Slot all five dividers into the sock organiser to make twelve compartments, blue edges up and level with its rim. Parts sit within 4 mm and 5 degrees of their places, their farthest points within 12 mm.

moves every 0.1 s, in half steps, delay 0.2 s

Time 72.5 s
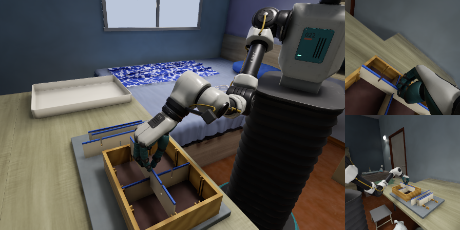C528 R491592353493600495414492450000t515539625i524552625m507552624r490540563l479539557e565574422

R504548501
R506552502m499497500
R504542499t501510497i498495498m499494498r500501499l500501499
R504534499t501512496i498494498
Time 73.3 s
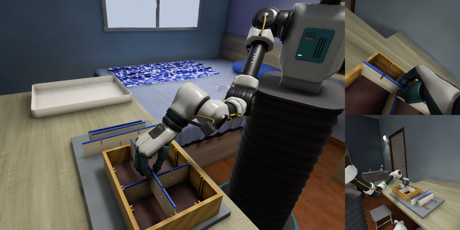C528 R491599352493600495414491450000t514539625i524553626m506553625r490541562l479540556e566576423

hold
Rt502518493i498491497m499492496r500500499l500500499
Rt503519493i498490496m498491496
R504538501t502515495i498493497m499493497
R504520501t501505498i499498499m500498499
R503500503t500499500i500501500m501501500r500500501l500500501
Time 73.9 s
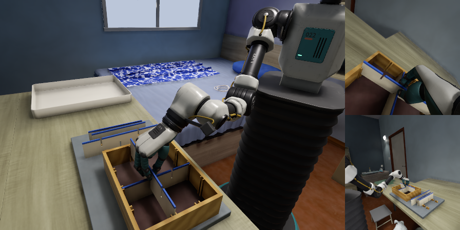C528 R491599352493600495414491450000t514540624i524553626m506553625r490541561l478540555e566576423

R504490501t500496500i500503500m500503500
R504484501t500495500i500505500m500505500
R504472499503500499500t500483500i500516500m500517500r500500502l500500502
R504462501505500493500t501483500i500516500m500516500
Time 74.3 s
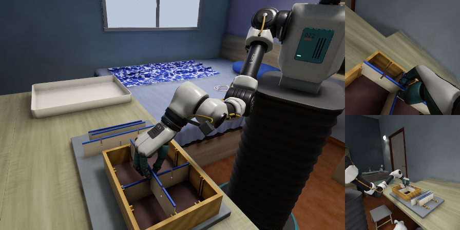C528 R491599353495600496414494450003t514537624i524555626m507555625r490541561l478540555e566576423

R509462503506500489500t501489500r500500502
R513468507506500489500m499504500r500500502l500500502
R518476509506500489500
R522486510506500489500r500500502
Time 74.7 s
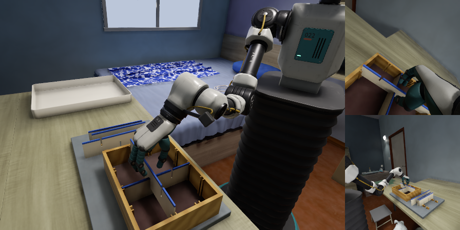C528 R492593353500600500413500450035t515521624i523571626m507572625r490541564l478540557e564572420

R523494508506500489500l501499501
R517498506505500493500
R509500503503500497500
hold
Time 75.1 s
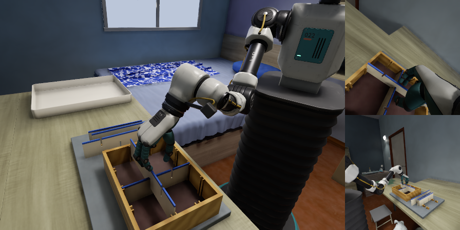C528 R496591355507600503414508450036t515522624i523572626m506572625r490541566l478540559e564571419

R502496501
hold
hold
R503502503
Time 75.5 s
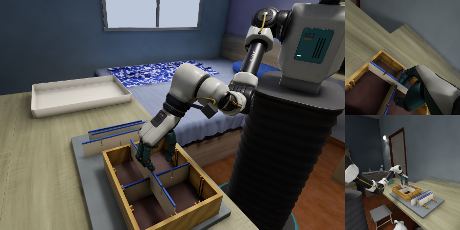C528 R497591355508600505414510450035t515522624i523572626m506572625r490541566l479539559e564571419

R502506505
R501512503
R502516501
R504524501
R503530503
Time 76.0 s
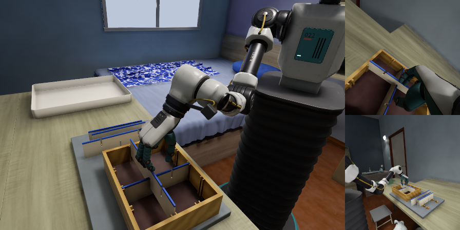C528 R496592355508600504414509450035t515522624i523570625m506572625r490541566l479539560e564572420

R503538503i501503501
R506542502i501504501m500503501
Ri501505502
R506526502i501506502m500504502
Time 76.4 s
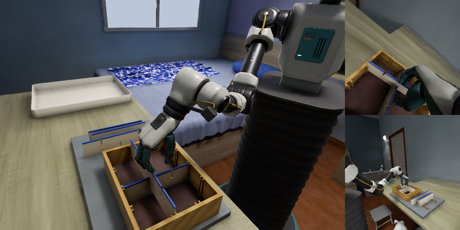C528 R496594355506600503414507450033t515522624i523568624m506569624r490541566l479539559e564573421

Ri501507502
Rm500505502
R506522502i501508502
R506530502i501509502
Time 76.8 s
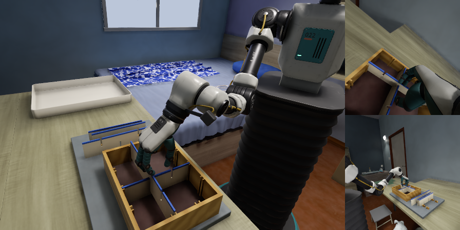C528 R496595355506600503414507450033t515522624i523569625m506570625r490541566l479539560e564573421

R506538502m501505502
R505544504i501509501
R505544504
R506538502
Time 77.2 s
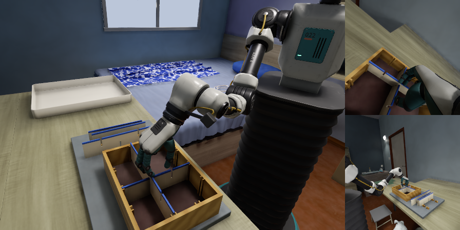C528 R496598355506600503414507450035t515522624i524570626m506572625r490541566l479539560e565574421

R506530502i501509501
Rm500504502
hold
R506526502t500505500i501500501m500497501
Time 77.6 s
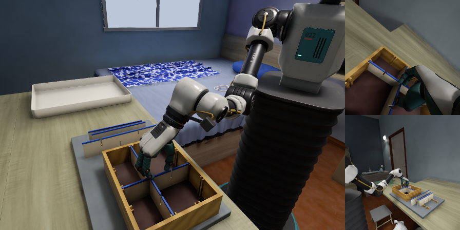C528 R496599355506600502413506450035t515522624i524571625m506572625r490541566l479539560e565574422

R506510502i500493501m500491501
R506492502t500505500i500495501
R505484504t500504500i500495500m500494500
R502474505501504498500t500504500i500495499m500497499
R494462517498514499500t500504500
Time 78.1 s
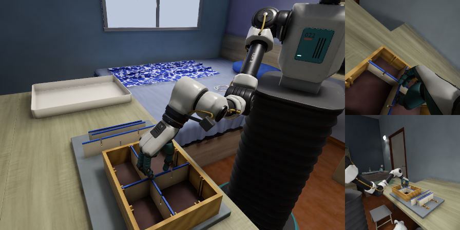C528 R496599356507600504414508450025t515526624i524567626m506565626r490541566l479539560e565574421

R483456530497526501500t500503499m500497499
R466458548495540502500t501511497i499494499m500494498r500500498l500501498
R455468561492554504500t500504499i499499500m500498500r499500500l500501500
R450482571494564506500t500509498i499496499m500497499r500500498l500500498
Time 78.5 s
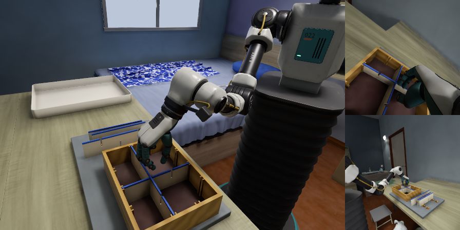C528 R493592360508600502408508462016t516531624i524562625m506561625r490541566l479539559e562573422

R448492577494568506500t499495502i500503501m500504502r500500501l500499501
R448496577495570507500i501503501m500503501
R448498577495570509500
R446498574496570511500
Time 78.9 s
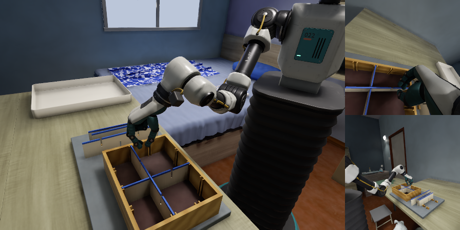C528 R483589373504600494400504502006t516538623i523559625m507559624r490541565l479539558e558574426

R446504576499570510500
R447510573499570510500
R450518571499568510500
R457524561501558509500
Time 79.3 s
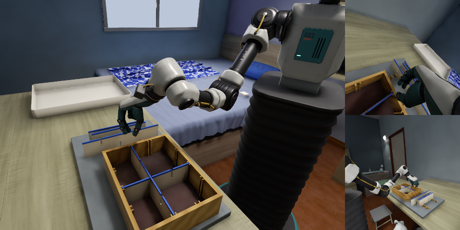C528 R469590391492599492418498557015t515532625i524562626m507562625r490541566l479539559e549571431

R465524551502548507500
R480516533501530504500
R490508518501518504500
R497502508
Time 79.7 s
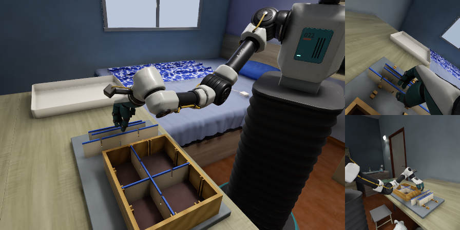C528 R460595403484599497446494584016t515532625i524562626m507562625r490541566l479539559e543567432

hold
hold
R503504499
R503516497
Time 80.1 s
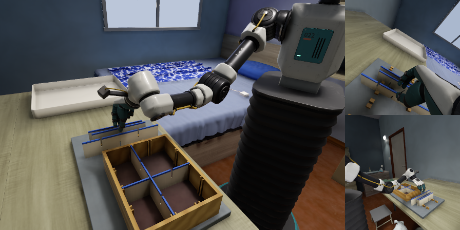C528 R458596405483598498451493587016t515532625i524562626m507562625r490541566l479539559e543567432

R505534498
R504546499
R504542501
R502526501
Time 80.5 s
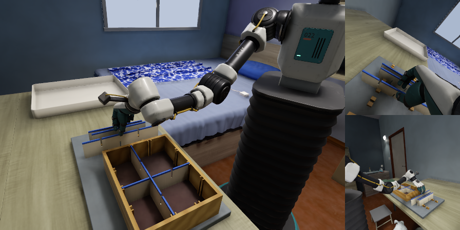C528 R459602404483598498451493587016t515532625i524562626m507562625r490541566l479539559e543567431

R504510499
R504500499
hold
hold
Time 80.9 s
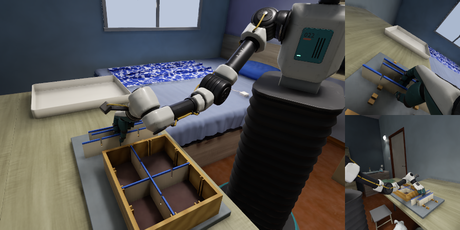C528 R459608404483598498451493587016t515532625i524562626m507562625r490541566l479539559e544568432

R502496501t500506500i500494500m500495500
hold
Rt500506500i500494500m500495500
Rt500505500i500493500m500494500
Rt500505500i500494500m500495500
Rm500495500
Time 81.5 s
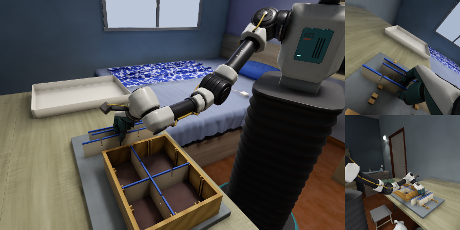C528 R459608404483598498451493587005t515537625i524557626m507557625r490541566l479539559e544568432

Rt501507497i499496498m499498498
Rt501514494i498494496m499496496r500500497l501501498
Rt502519492i497492496m499493495
Rl501500497
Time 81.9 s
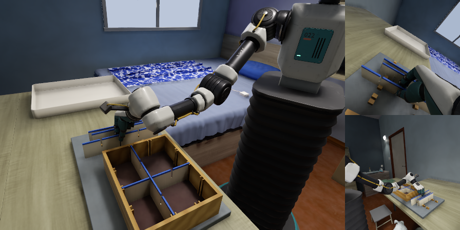C528 R459608404483598498451493587000t515538625i525553626m506554626r490541566l479539559e544568432

R503494503t502516494i497491497r500500497l500500497
R501494504
R501488504i498490496r500500497l500500498
R501478503r500500497l500501498
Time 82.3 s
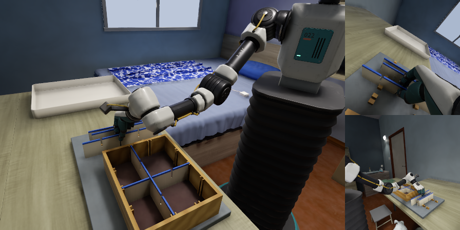C528 R459608405483598498451493587000t515540624i523554626m506554625r490540562l479539556e544568432

R501460503
R502438501r500501497l500501498
R504422501
R504416501
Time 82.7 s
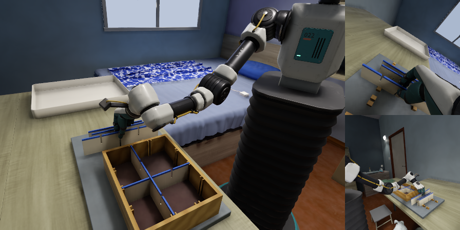C528 R458604405483598498451493587000t515540624i524553626m506554625r491540559l479540554e544568432

R502426501i498492497r499501499l500501499
R502446501
R504468501
Rr500501499l500501499
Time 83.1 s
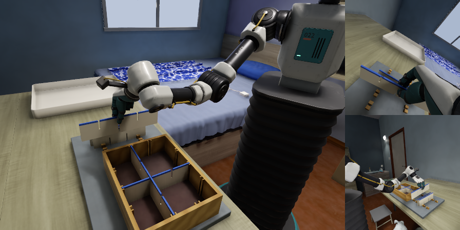C528 R458588405482598498451493587000t515540624i524553626m506554625r490541557l478541552e541565431

hold
hold
R508494494500494500500
R518494485500486500500
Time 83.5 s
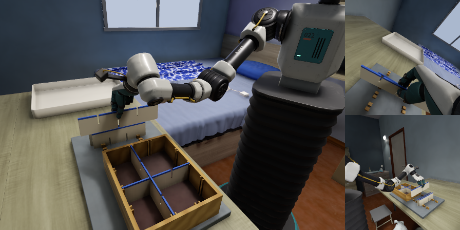C528 R458585405483598498451493587000t515540624i524553626m506554625r490542556l478542551e541564430

R535492472501470498500
R551492458501456498500
R564494444500442500500
R573496437500434500500
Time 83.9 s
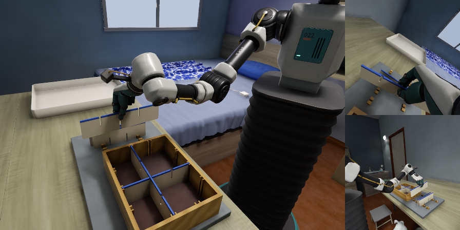C528 R463584401484599496438493578000t515540624i524553626m506554625r490543556l478542551e546569431

R578496430500430500500
R578496428501428498500
R578496430503426499500
R578498430502426501500
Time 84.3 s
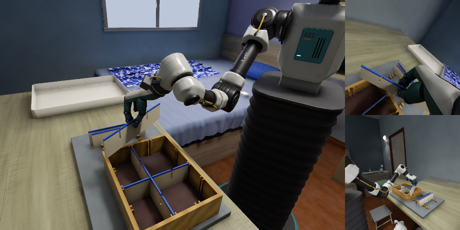C528 R476584388487599490411493546000t515540624i524553626m506554625r490543556l478542551e556576431

R577500432500428500500
R574502433500430500500
R565504440500440500500
R556508450500450500500
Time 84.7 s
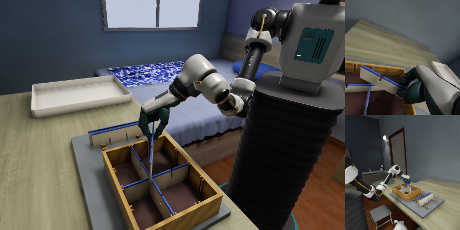C528 R493585373494599486400493493000t515540624i524553626m506554625r490543556l478542551e568581429

R540506465500464500500
R524504481500480500500
R511500493500492500500
hold
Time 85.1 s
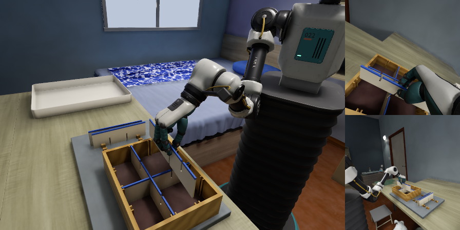C528 R505587362500599485411493456000t515540624i524553626m506554625r490543556l478542551e575582427

hold
R502500501
R502506501498498499500
R502510501
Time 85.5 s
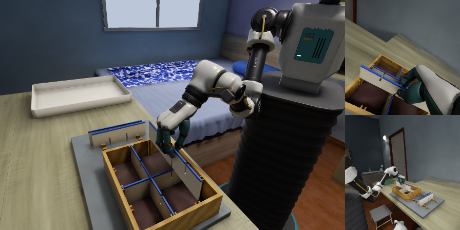C528 R505587361500599486411493454000t515540624i524553626m506554625r490543556l478542551e575582427

R502510501
R502510501
R502508501
R504504501
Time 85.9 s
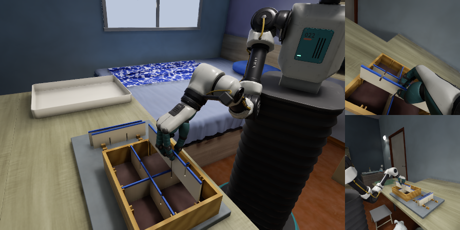C528 R505590361501599485412494453000t515540624i524553626m506554625r490543556l478542551e576583429

hold
Ri498491496
R502502501502500501500
hold
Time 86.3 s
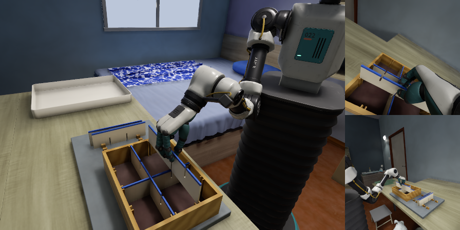C528 R505590361500599484412493453000t515540624i524553626m506554625r490543556l478542551e576583429

hold
R504502501t503520492i497489496m499491496
R504504501t504531485i495484493m499486493l501499501
R504508501t505534482i495482492m499485492l500499500
R504514501i495482491m498485491
R504522501i498481491
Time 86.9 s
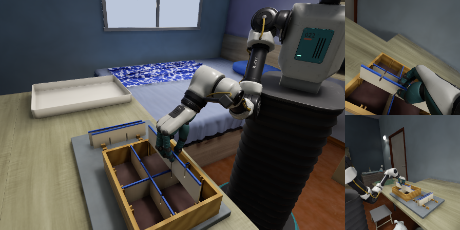C528 R505591361500599485412493453000t515540624i522553625m507553625r490543556l478542551e576583429

R504528501m499484491
R504534499
R504538499
R504532501i494483491
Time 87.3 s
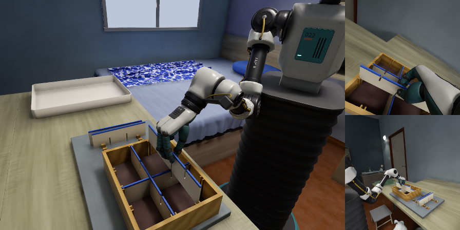C528 R505591361499599484412492454000t516540624i525552625m508553624r490543556l478541551e576584430

R504526501
hold
hold
R504508499t503526488i495487495m500488494
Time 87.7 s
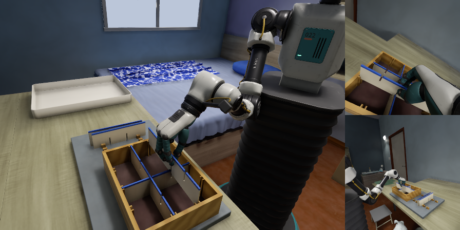C528 R505594361499599484412492454000t515541624i525552625m505553624r490543556l478541551e577584431

R504498499t501509497i498495498m500496498
R504496499t500499500i501501500m500501500
R504492501t500496500i501503499m499503499
R504478499505500498500t500495500i501505500m499504500
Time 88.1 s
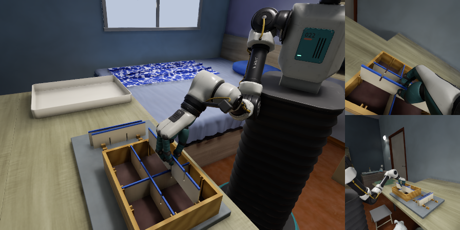C528 R505594361500599485412493453000t515541624i523553626m506554625r490543556l478541551e576584430

R504464499510498495500t500483500i500516500m500516500r500500503l500500503
R508458501515496495500i499518499m500517500r500499504l501499503
R513462505517496495500i499513500m501512500r500498507l501498506
R519472507517496493500i499505500r500499504l501499504
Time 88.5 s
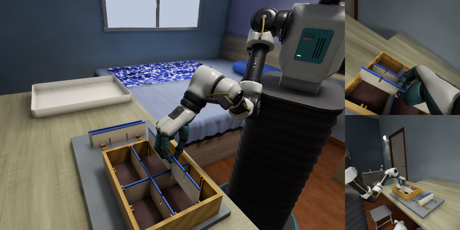C528 R505589361503599490412497452020t515530624i525564626m505564625r490542557l478541552e574581426

R523484508515496493500r500501504l500500503
R520492509512498496500i500499500r500500502l500500502
R514496507510498497500r500500502
R509498503
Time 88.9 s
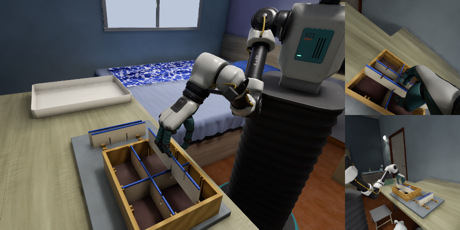C528 R509585363507600502414507450036t515522624i524573625m506572625r490542563l478540557e574577421

Rr500499501l501500501
Rr500499501
Rr500499501
R502498501
R502504501r500500501
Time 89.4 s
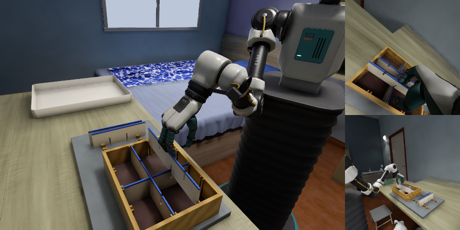C528 R510585364508600505414510450036t515521624i524572625m506572625r490540565l479540559e574577421

R501510503
R501516503
R502520501
R504528501
R506534502m501501501
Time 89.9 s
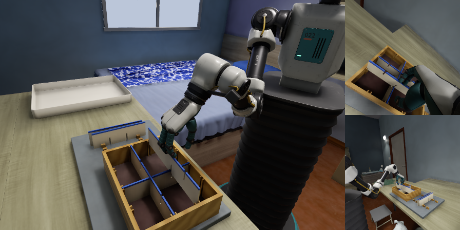C528 R510587364508600504414509450035t515521624i524571625m506571624r490540566l479540559e575578422

R505542504i499503502
R506544502m501503502
R506544502i500505502
R506542502i500507502m500504502
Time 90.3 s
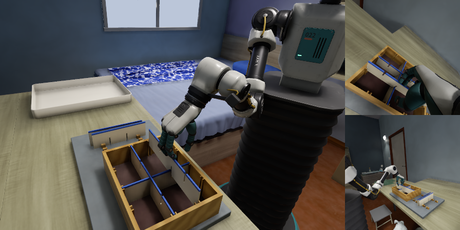C528 R510590364506600503414507450033t515521624i523568624m506570624r490540566l479540559e576580424

R506542502
R506544502i500508502m500504502
R506542502i501508501m500504502
R506542502i501508501
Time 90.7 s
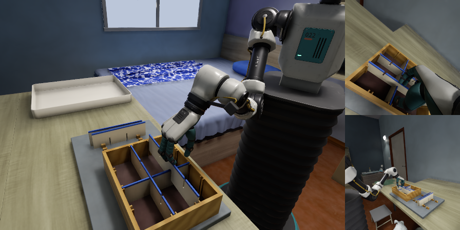C528 R510594364506600503414507450034t515521624i523569625m506571625r490540566l479540559e576581425

R504542501i501508501
R504542501i501508501
R506534502i501509501
hold
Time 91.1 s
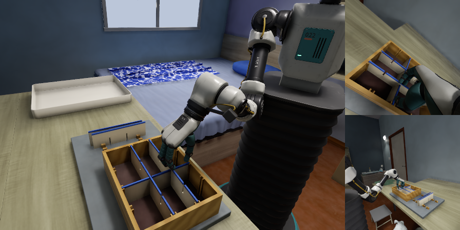C528 R510599364506600503414507450035t515521624i523570625m506572625r490540566l479540559e577582427

R506528502
Ri502510502
R504524501t500506500i501501502m500497502
R506508502t500512500i501491501m500489501
R506492502i500490500m500488500
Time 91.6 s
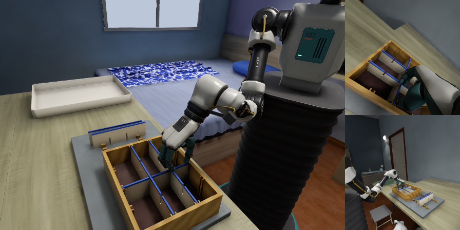C528 R510599364506600502414506450035t515521624i523570625m506572625r490540566l479540559e578582427

R504484501504502495500t501504499i500495499m500497499
R499474504501504498500t502515495i498490497m499493496r500500498l500500499
R487464519499514497500t503526489i498486495m499488494r500500497l500500497
R470456536497528497500t499499502i500498501m500497501r500500501l500499501
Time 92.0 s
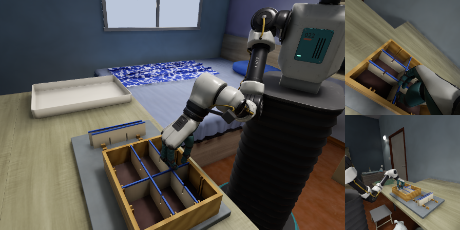C528 R510598364508600504414509451016t515532624i524562625m507563625r490540566l479540559e577581426

R449458554493544495500t499492503i501503501m500503502r500500501
R434468568491556495500t499490504i500502501m500505503r500500499l501500500
R423482579489566494500t500495501i500502500m500502501r500500501l500500501
R420492584489570496500t500498501i500502501r500500501
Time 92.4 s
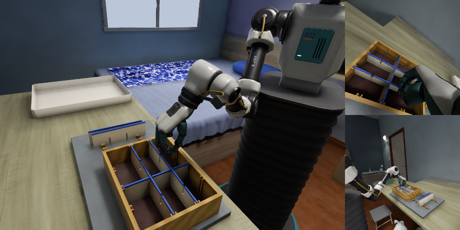C528 R504591371511599500406510467004t515539623i523557625m506558624r490540566l479539559e570581427

R418496590488574498500l500500501
R420496589487574500500
R420500589487574502500
R420504589487574502500
